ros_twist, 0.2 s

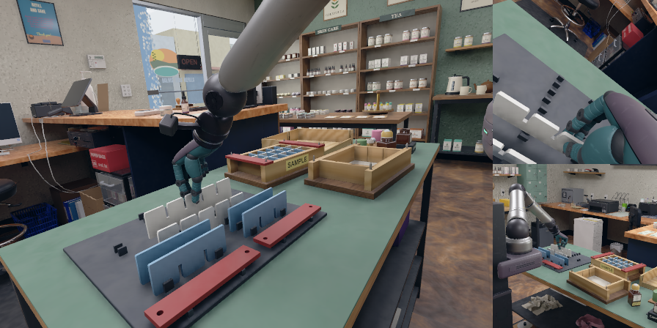R 625 278 82, 0 0 -100, 100 -5 0, 0, tips 15 40 125, 24 55 126, 7 55 125, -10 40 58, -20 38 56. Base. Camera 178 621 291, 62 -74 -26, -78 -63 -8

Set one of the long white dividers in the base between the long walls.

twist: {linear: {x: -0.018, y: -0.054, z: 0.208}, angular: {x: 0.00, y: 0.00, z: 0.00}}
gripper: {position: 0.000}
thumb: {thumb_x: 0.000, thumb_y: 0.000, thumb_z: 0.000}
index: {index_x: 0.000, index_y: 0.000, index_z: 0.000}
middle: {middle_x: 0.000, middle_y: 0.000, middle_z: 0.000}
ring: {ring_x: 0.000, ring_y: 0.000, ring_z: 0.000}
little: {little_x: 0.000, little_y: 0.000, little_z: 0.000}
cmd_vel: {linear: {x: 0.000, y: 0.000}, angular: {z: 0.00}}
